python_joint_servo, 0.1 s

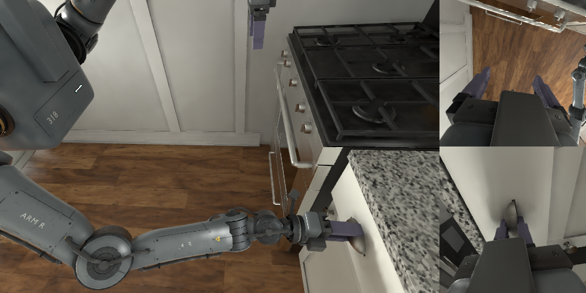R joints 44 22 -55 53 27 -12 140, 818 -273 789, 100 -7 -4, -4 1 -100, 23. L joints 131 1 -146 49 -85 65 119, 613 189 1085, 0 0 -100, 0 -100 0, 94. Torso joints 585. Base. Camera 530 -481 1323, -6 69 -72, 100 2 -6
right.servo_j([0.769, 0.385, -0.967, 0.917, 0.474, -0.213, 2.450])
right.gripper.move(0.023)
left.servo_j([2.282, 0.009, -2.553, 0.847, -1.480, 1.128, 2.076])
left.gripper.move(0.094)
torso.move(0.585)
base.move(0.000, 0.000, 0.000)

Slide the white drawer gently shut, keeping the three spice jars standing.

right.servo_j([0.790, 0.361, -0.961, 0.868, 0.454, -0.204, 2.454])
right.gripper.move(0.000)
left.servo_j([2.282, 0.009, -2.554, 0.846, -1.480, 1.130, 2.075])
